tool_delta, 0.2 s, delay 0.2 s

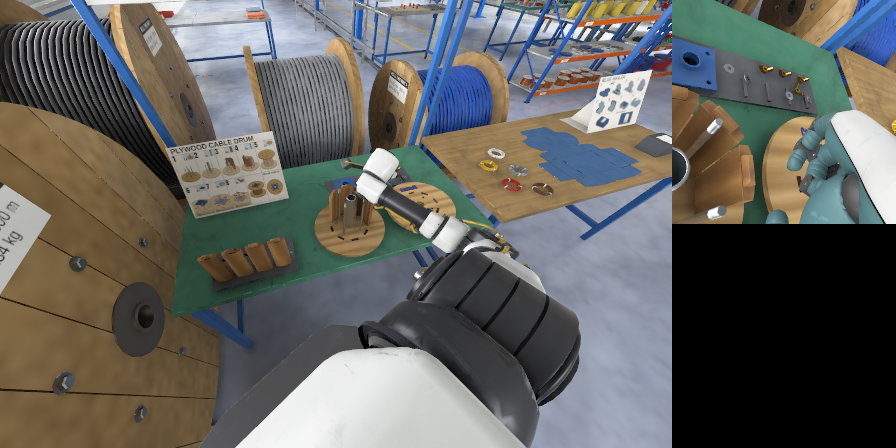R 144 558 592, 4 100 -1, 30 0 95, 21, tips 16 21 106, 17 72 107, 6 44 74, -10 41 66, -22 40 59. Base. Head -41 51. Camera 1546, 0 78 63, 100 0 0

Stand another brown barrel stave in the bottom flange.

R569432497495492437501t500500500i500500500m500500500r500500500l500500499 B500500500
